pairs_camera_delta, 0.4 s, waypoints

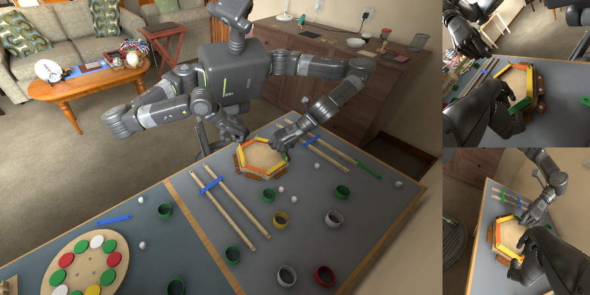R 49 -22 793, 3 71 70, 99 -10 6, 12, tips 17 27 106, 17 67 108, 7 43 74, -10 40 66, -21 39 59. L 240 7 849, 3 69 72, 100 -8 4, 14, tips 18 -27 107, 17 -67 108, 6 -43 74, -10 -41 66, -21 -39 59. Base. Camera 637, -3 -71 -70

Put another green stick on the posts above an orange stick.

R: position x=-54 y=+25 z=-25 rotation rx=+0.0 ry=+8.3 rz=+8.2 grip=+1 thumb thumb_x=+0 thumb_y=-1 thumb_z=+0 index index_x=+0 index_y=+0 index_z=+0 middle middle_x=+0 middle_y=+0 middle_z=+0 ring ring_x=+0 ring_y=+0 ring_z=+0 little little_x=+0 little_y=+0 little_z=+0 | L: position x=+12 y=-46 z=-9 rotation rx=+0.2 ry=+6.4 rz=+6.3 grip=+1 thumb thumb_x=+0 thumb_y=+0 thumb_z=+0 index index_x=+0 index_y=+0 index_z=+0 middle middle_x=+0 middle_y=+0 middle_z=-1 ring ring_x=+0 ring_y=+0 ring_z=+0 little little_x=+0 little_y=+0 little_z=+0 | base forward=+0 left=+0 turn_left=+0.0
